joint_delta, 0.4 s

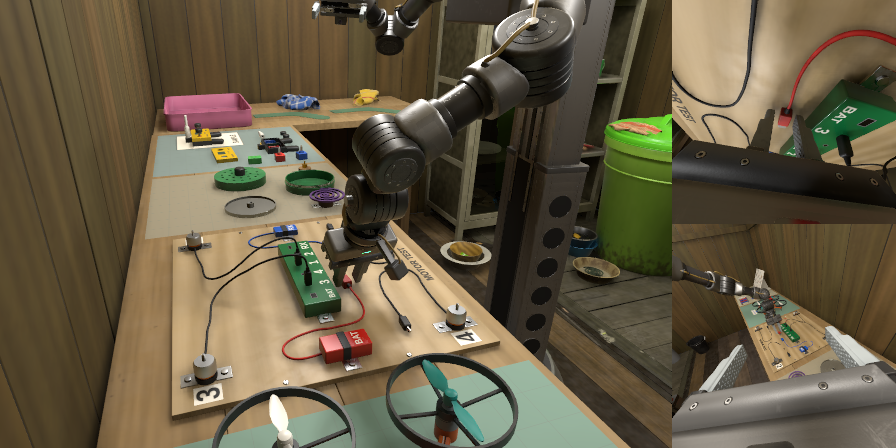R joints 21 48 -5 133 -60 11 -113, 424 -163 441, 25 94 -25, 97 -24 7, 110. L joints 38 45 -54 50 -61 6 3, 492 426 21, 12 -44 -89, 97 26 0, 27. Torso joints 929. Base. Camera 611 1132 449, -13 -90 -41, -99 14 0

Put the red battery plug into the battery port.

R501500499499500500500500 L503490493479506505489500 B500500500
